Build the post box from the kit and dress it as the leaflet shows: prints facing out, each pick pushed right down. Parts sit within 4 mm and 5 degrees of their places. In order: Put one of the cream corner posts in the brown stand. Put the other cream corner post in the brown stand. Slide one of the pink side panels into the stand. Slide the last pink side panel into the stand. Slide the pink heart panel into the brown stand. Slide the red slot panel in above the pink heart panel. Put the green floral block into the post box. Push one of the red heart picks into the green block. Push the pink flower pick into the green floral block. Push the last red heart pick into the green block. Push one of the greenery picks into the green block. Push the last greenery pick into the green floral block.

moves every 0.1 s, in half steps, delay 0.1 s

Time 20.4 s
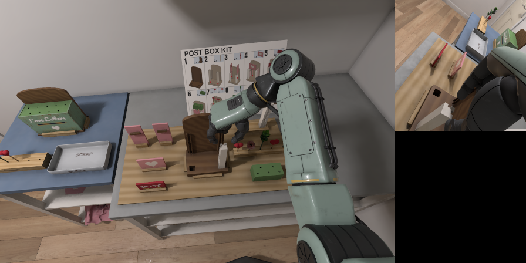C554 R515620333498600500400498501021t519528648i520585650m508552587r487549580e548584254

R529456525512534498500
R531468531512534498500
R534480534510534497500
R535488533512536495500
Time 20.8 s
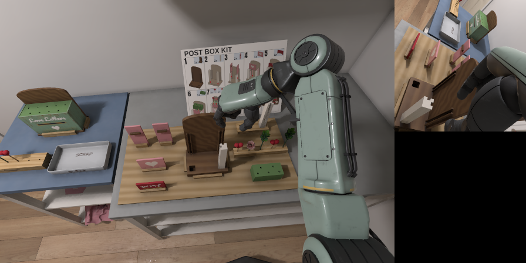C554 R521610338500600509403498525022t519528648i520585650m508552589r487549580e549586251

R534492534512534495500
R532496533512534495500
R532502533512534493500
R532506533511534491500
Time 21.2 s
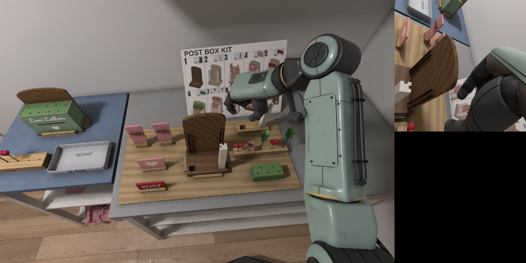C554 R528608346506599516413497550022t519528648i520585650m508553589r487549580e550587248

R531508534511534491500
R531508534511536491500
R530510533511536491500
R530512533509534490500
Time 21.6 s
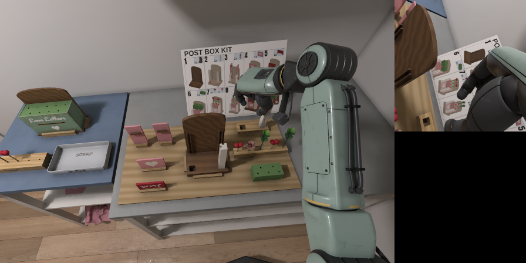C554 R536609354517597520430498571022t519528648i520585650m508553589r487549580e549588246

R530516533508534488500
R529516535507534489500
R529518535507534489500
R532520536507534486500
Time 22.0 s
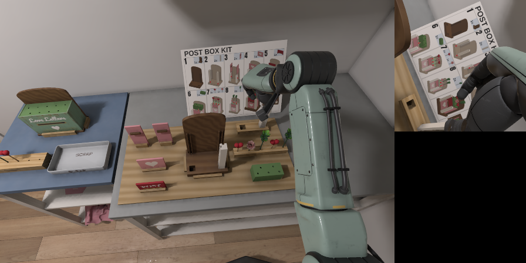C554 R543612361529594519450498587022t519528648i520585650m508553589r487549580e548587246

R533522537507534486500
R534524542505534488500
R534528542503534487500
R534530542503530487500
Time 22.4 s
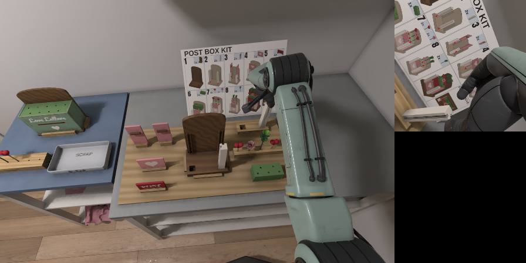C554 R552616370541590513475497597022t519528648i520585650m508553589r487549580e546586251

R528532534502524490500
R520528525502518493500
R509516511
R501506502500502497500
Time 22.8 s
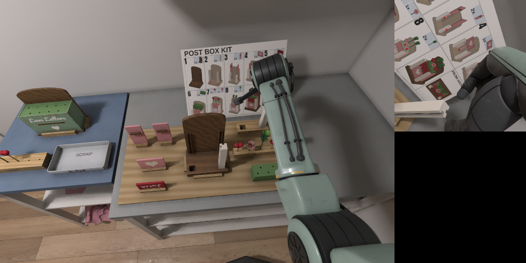C554 R558623377549587505494498600022t519528648i520585650m508553589r487549580e544582259

R499502498
hold
R500504500
R500520500
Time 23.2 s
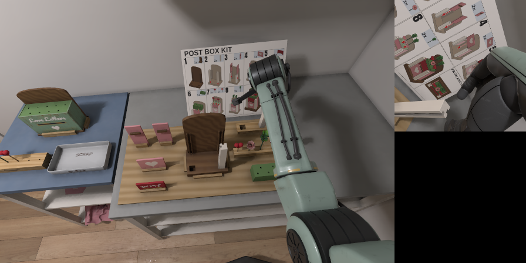C554 R559623377550587505495498600022t519528648i520585650m508553589r487549580e544582259

R502534499
R500536500503500500500
R500532500
R500520500
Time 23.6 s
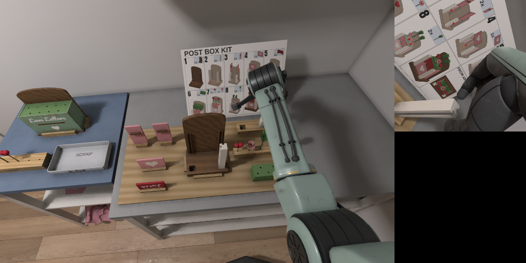C554 R559629377550587505495497600022t519528648i520585650m508553589r487549580e544582259

hold
hold
Rt500501500
Rt500504500i500496500
hold
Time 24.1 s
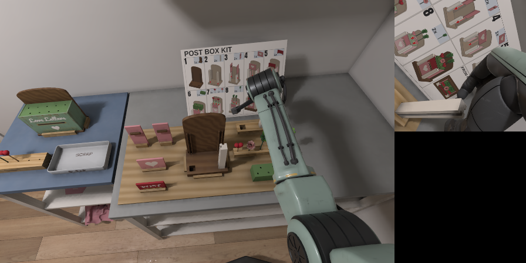C554 R559632377550587506495496600022t519528648i520585650m508553589r487549580e544582258

hold
Rt500503500i500496500
Ri500496500
Rt500503500
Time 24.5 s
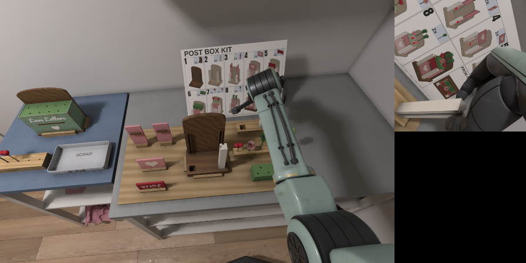C554 R559632377550587506495496600015t519532648i520580650m508553589r487549580e544582258

Rt500503500i500496500
Ri500496500
Rt500503500i501496500
Rt500503500i501496500
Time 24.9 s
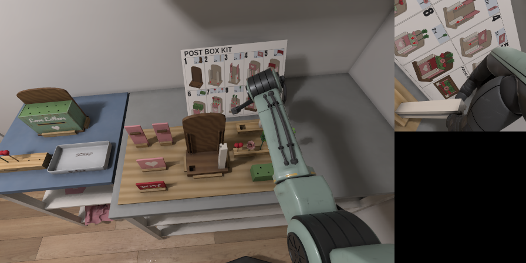C554 R559632377550587506495496600010t520535648i521576650m508553589r487549580e544582258

Rt500503500i501496500
Rt500502499i500497499
Rt501507498i501492497m500500497r500500497
Rt501513496i502487495m500499496r500500496
Rt501514496i502487496
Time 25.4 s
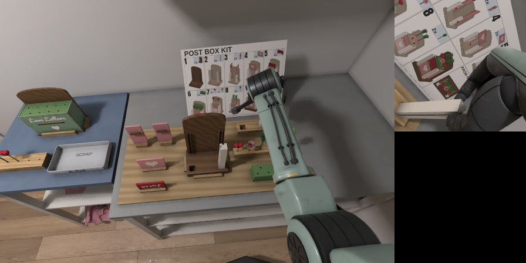C554 R559632377550587506495496600007t520537648i521573649m508553588r487549578e544582258

Rm500500496r500500497
Rm500500496r500500497
Rm500500496r500500497
Rm500500496r500501497
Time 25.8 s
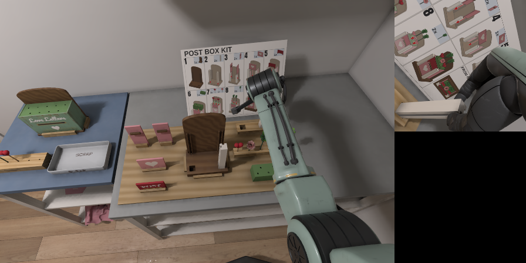C554 R559632377550587506495496600006t520537648i521573649m508552583r487549574e544582258

Rm500500496r500501497
R500496500
R500478500m500500497r500501497
R497458500500498500500
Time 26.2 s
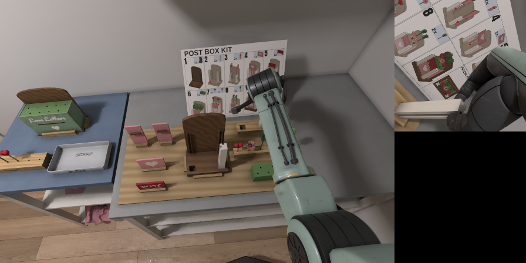C554 R559631377550587506495497600006t520537648i521573649m509552579r487550571e544582258

R491438492500492500500m500501498r500501497
R482428478500484500500
R470424460499476498500
R457426445499472498500
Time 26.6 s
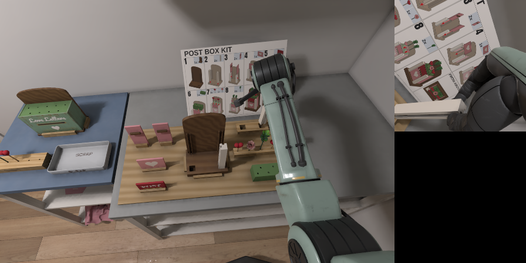C554 R556617374549587510486496599006t519537648i521573650m509553576r487551568e544583256

R448430437498468501500
R445438434498464501500
R444446435497462500500
R440452438497464500500
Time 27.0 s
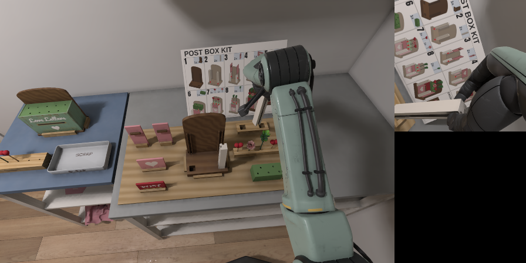C554 R544602361545586523461496592006t519538648i521573650m509553576r487551567e544588246

R440456440498464501500
R440460443498462501500
R438464445498462501500
R435470447497464500500
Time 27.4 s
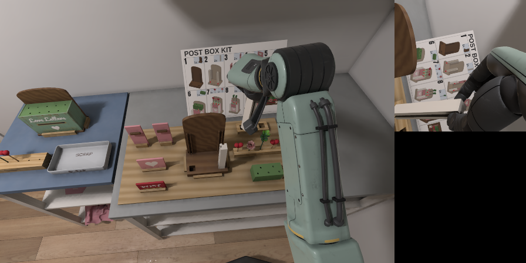C554 R531592349537586535437496577006t519538648i521573650m509553576r487551567e544590238

R432474450497464500500
R429478452498462501500
R426488458498462501500
R423498460498462501500
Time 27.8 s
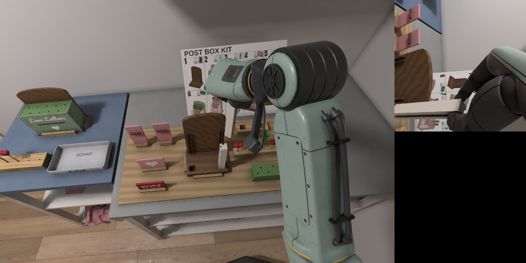C554 R515587338526586544418496557006t519538648i521573650m509553576r487551567e543590235

R421512464498462501500
R420528470498462501500t503513497m500501499r500501500
R426552476498462501500
R436574483497462503500
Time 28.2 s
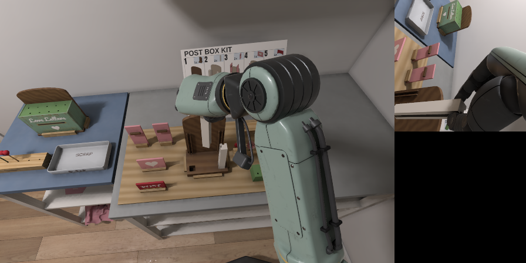C554 R498591331513586549405497532007t520538648i521573650m509554576r487551567e542591232

R453592487497464503500
R468600493498466501500
R483596496500472503500
R492586496500478503500
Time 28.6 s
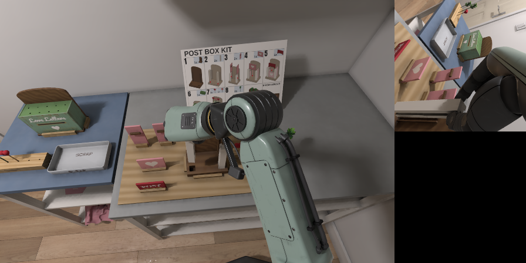C554 R488610329500587550400497506007t521538648i521573650m509554575r487552567e543592228

R496568498501484502500
R499550498500490500500
R502526499
hold
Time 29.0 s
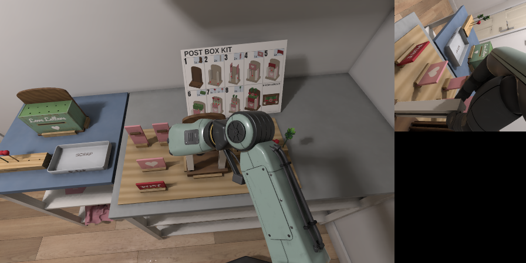C554 R487624328495587550400496496007t521538648i521573650m509554575r487552567e545592226

R500500500
hold
R500502500
R506504501t500513496
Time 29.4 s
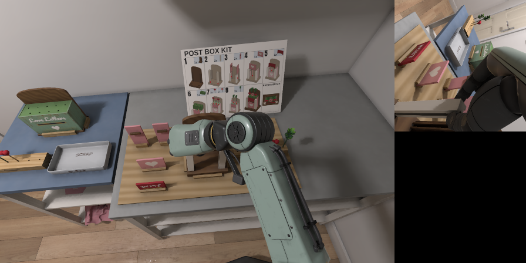C554 R487624328495587550400496496007t521538648i521573650m509554575r487552567e545592226

R508504501
R506504501
hold
R500500500
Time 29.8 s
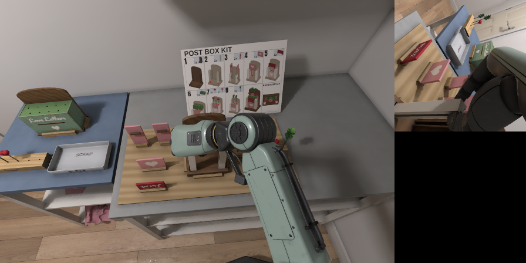C554 R488625329495587550400496496007t520538648i521573650m509554575r487552567e545592225

hold
hold
R496500498
R493500498
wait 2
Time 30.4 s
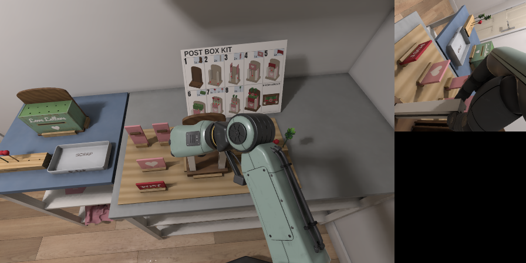C554 R487625328495587549400496496007t520538648i521573650m509554575r487552567e545592225

hold
R500500500
R500502500
R498506501
R498506501
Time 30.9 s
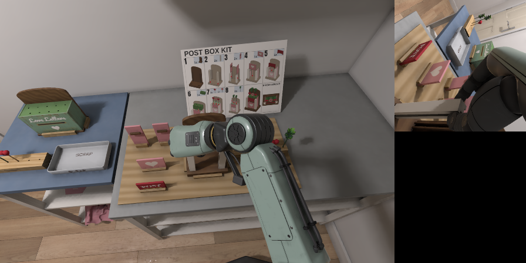C554 R487625328495587549400496496007t520538648i521573650m509554575r487552567e545592225

R500506500
R500506500
hold
hold
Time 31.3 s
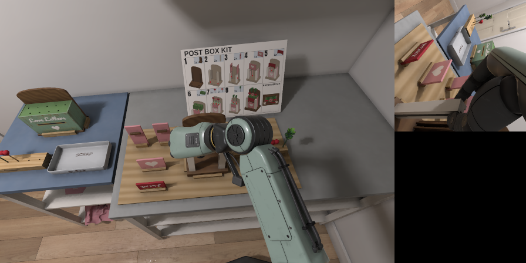C554 R487627329495587549400496496007t520538648i521573650m509554575r487552567e545592225

hold
R502510499
R502520499
R500520500
R500512500
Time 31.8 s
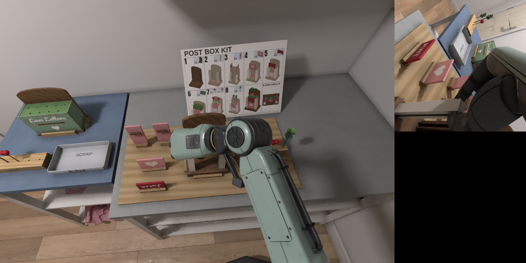C554 R487629328495587549400496496007t520538648i521573650m509554575r487552567e545592225

R500506500
hold
R500500500
hold
Rt501509497i501490497
Rt500503499i500497499
R500498500t500499500i500501500
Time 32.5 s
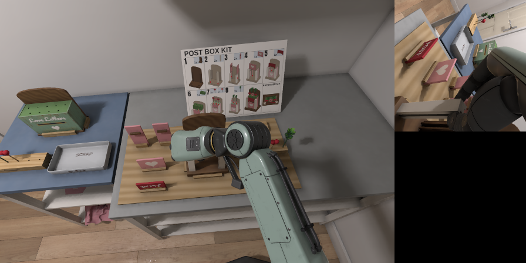C554 R487631329495587550400496496007t520538648i521573650m509554575r487552567e545592225

R500496500
Rt500499500i500501500
hold
Rt500497500i500503500
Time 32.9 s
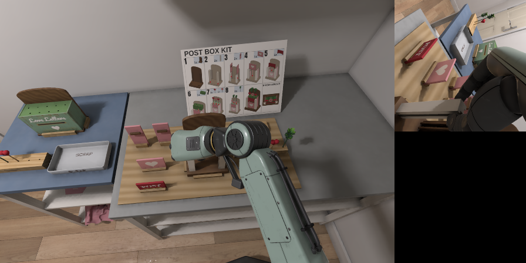C554 R487630329495587550400496496009t519536648i521575650m509554575r487552567e545592225

Rt500493500i499508500m500498503r500499503
Rm500499505r500499506
Rm499499507r500499506
R500496500m499500507r500499507
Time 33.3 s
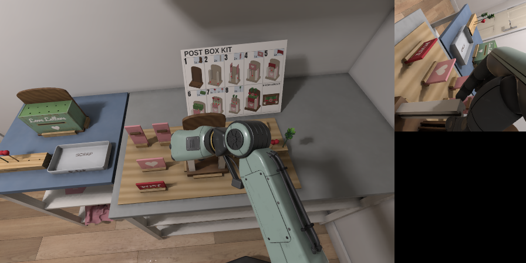C554 R487630329495587550400496496018t519530648i520582650m509553578r487551570e545592225

R500482500m499500507r500499506
R500468500t500502501i500498500m500500507r500498506
R497464503500504500500t500504501i500495500
R492470506498510501500m500500503
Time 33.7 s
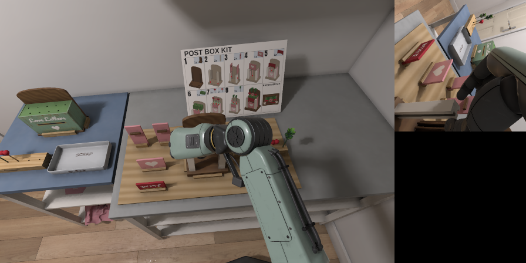C554 R487627329495587550400496496020t519529648i520584650m508552587r487549578e545592225

R483480517498520501500t500505500i500495500
R476490525498528501500t500503499
R473496527498532501500t501508498i501493498m500500498r500500498
R471496527498534501500t500500499i500499500m500500501r500500499
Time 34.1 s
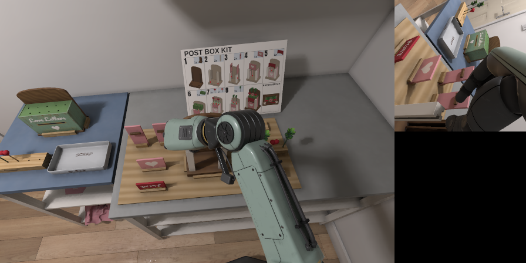C554 R484622332501587549401496510012t520534649i520578650m508552589r487548580e543592227

R472498526498536501500t500504499i501495499m500500499
R474498525498536501500t500508498i501492498m500500497r500500497
R475500523501536502500t501513497i502487496
R477502522501536502500t499495501i499504501m500500502r500500501
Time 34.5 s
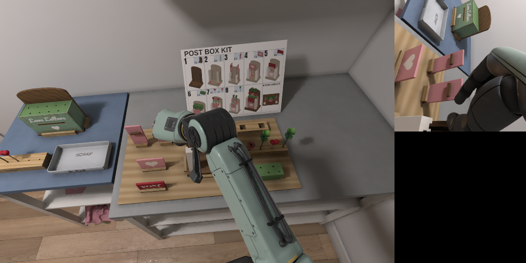C554 R478622338513588545407495536004t520539647i521572649m508552588r487548578e539591231

R475500523500536503500t499491503m500500503r500500503
R477500522500536503500t499490503
R478502524500536503500i499504501m500500501
R478504524498536501500
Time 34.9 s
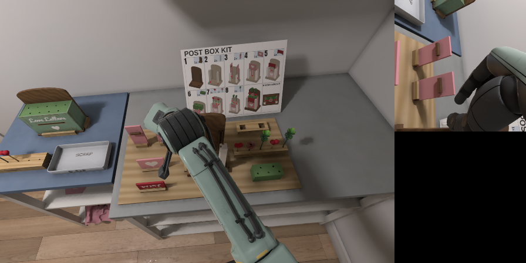C554 R474622343523589539421494561008t519536649i521575650m508552589r487548579e534589235

R478502524500536500500
R477502522501536502500
R477502522500536503500
R478504524500534503500
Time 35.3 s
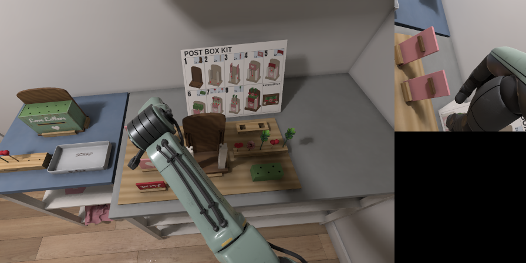C554 R469623347532590531441494580010t519536649i521576650m508552590r487548579e525586242

R476504525501534502500
R478504526501536502500
R475504526501536504500
R476508528501536504500
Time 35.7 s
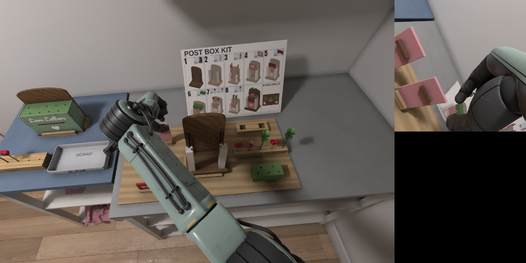C554 R465624352538590521465493593010t519536649i521576650m508552590r487548579e515580250

R476510528501534502500
R475510526501530502500
R481512521501524502500
R487512516501518502500
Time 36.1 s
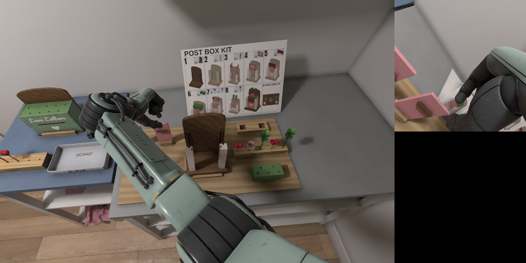C554 R459626358540591511491492599010t519536649i521576650m508552590r487548579e503570260

R494508508501510502500
hold
hold
hold
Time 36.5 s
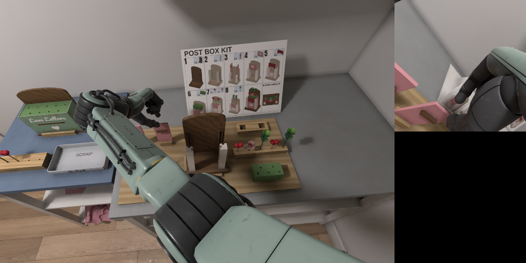C554 R458628360541591508500491600010t519536649i521576650m508552590r487548579e498564264

R500518500
R500538500
R500542500
R499534498498498501500
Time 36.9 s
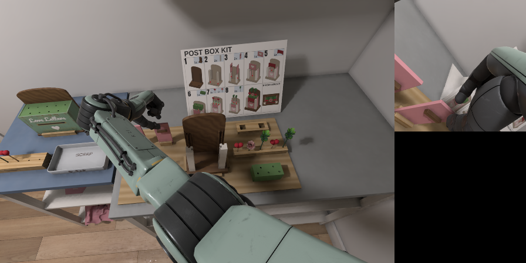C554 R458632360541591508499491600010t519536649i521576650m508552590r487548579e498563265

R500518497
R502504499
hold
Rt500503500i500499500
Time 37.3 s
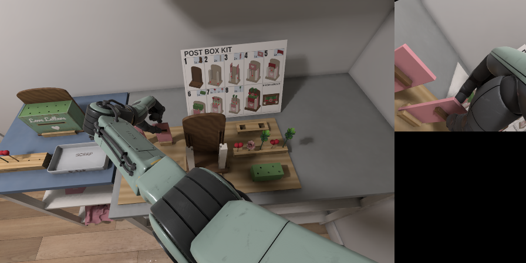C554 R457637360540591508499492600010t519536649i521576650m508552590r487548579e497562266

Rt500506500i500495500
Rt500506500
Rt500505500i501495500
Rt500505500i501495500
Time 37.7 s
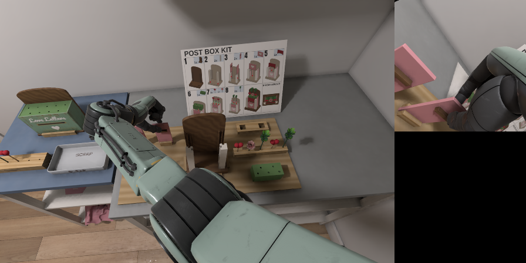C554 R457637360540591508499492600003t519540649i521573650m508552590r487548579e497562266

Rt500505500i501495500
Rt500505500i500495500
Rt500505500i500495500
Rt500503499i500497499
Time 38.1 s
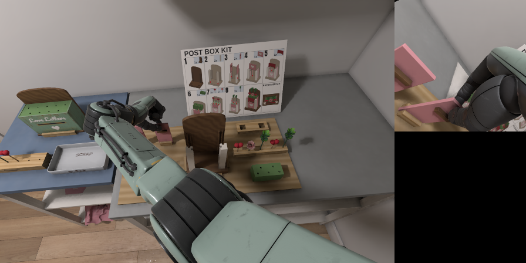C554 R458636360540591508499492600000t519545649i522568651m508552590r487548579e497562265

Rt501507497i501492497m500500497r500500498
Rt501512495i502488495m500499496r500500496
Ri502488495
Rt501513496i502488496m500500496r500500496
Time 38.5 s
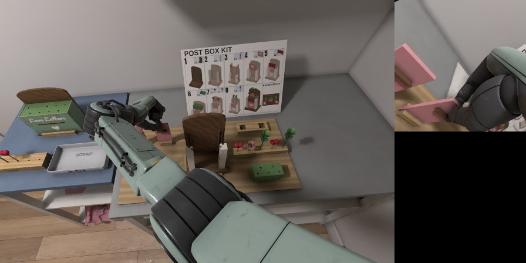C554 R458637360540591508499492600000t519546649i522567650m508552588r487548578e497562265

Rm500500496r500500497
Rm500500496r500500497
Rm500500496r500501497
hold
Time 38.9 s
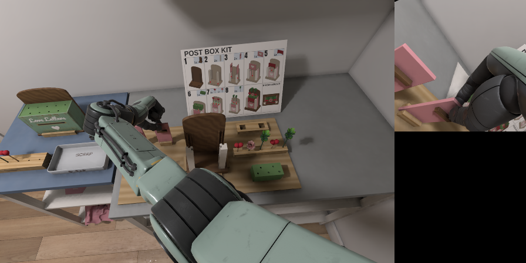C554 R458637360540591508499492600000t519547648i522566650m508552583r487548573e497562265

Rm500500496r500501497
R501496504
R501492507m500501497r500501497
R499476506
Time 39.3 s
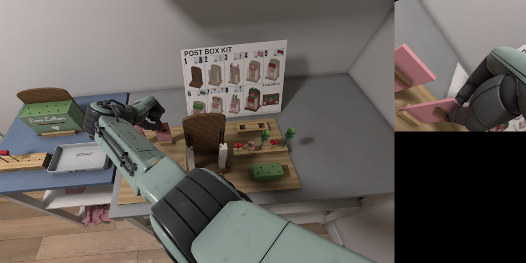C554 R458636360540591508499492600000t519547648i522566650m508552578r487550570e497562266

R500462500
R502462496500494500500m500501499r500501499
R505472491500488500500
R508476485500480500500
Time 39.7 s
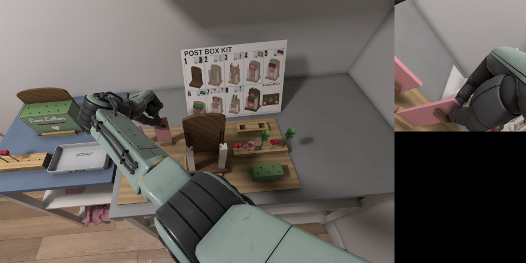C554 R457630360540591509497492600000t519547648i522566650m508553577r487551568e499565264

R513478479499474498500
R515478474502468499500
R515480474500464500500
R515482474500464500500
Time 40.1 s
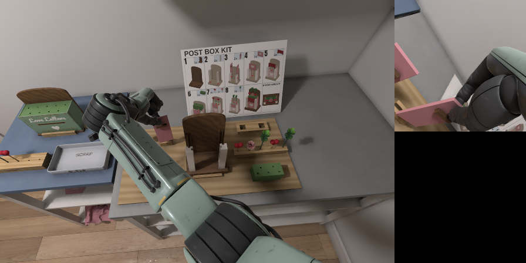C554 R460625356537591517478492597000t519547648i522566650m508554576r487551567e508575256

R515482477500464500500
R513484479499464498500
R512484480499464498500
R513484479500464500500
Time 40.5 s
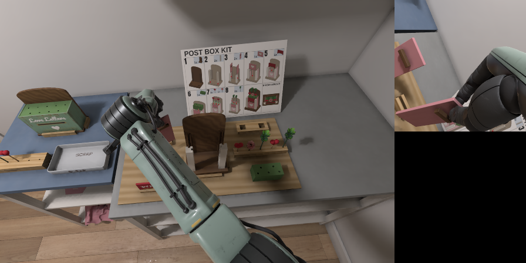C554 R463620352532591526451492587000t519547648i522566650m508554576r487551567e519582248

R515484480498464501500
R515484480498464501500
R516484482498464501500
R516486482500464500500
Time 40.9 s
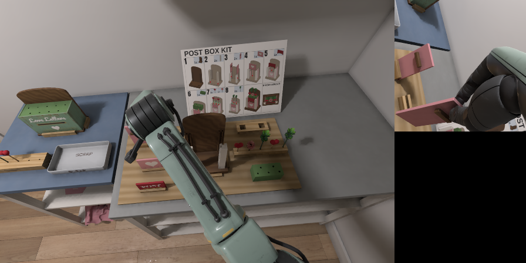C554 R465617347523591534429492570000t519547648i522566650m508554576r487551567e526586243

R514484483500464500500
R516484484497464500500
R517482483497464500500
R517482483497464500500
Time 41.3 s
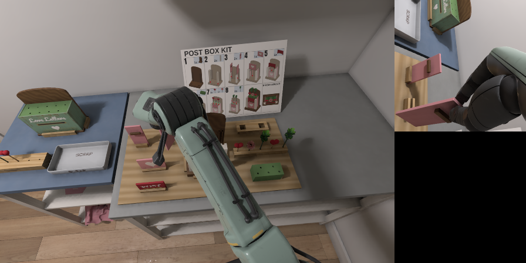C554 R468613343513591539413492548000t519547648i522566650m508554576r487551567e532588240

R517482483497464500500
R520478483498464501500
R521476485498464501500
R521476485499466498500
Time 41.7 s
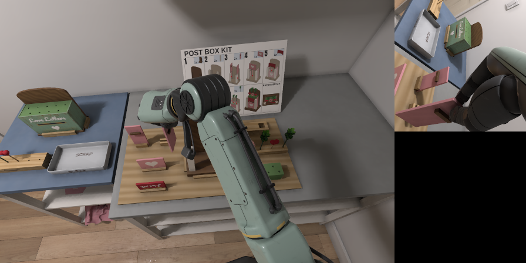C554 R471608340501591542403492522000t519547648i522566650m508554576r487551567e535588241

R523472486499470498500
R533462486497480500500t503512496i502487495
R544448487497490500500
R547444494
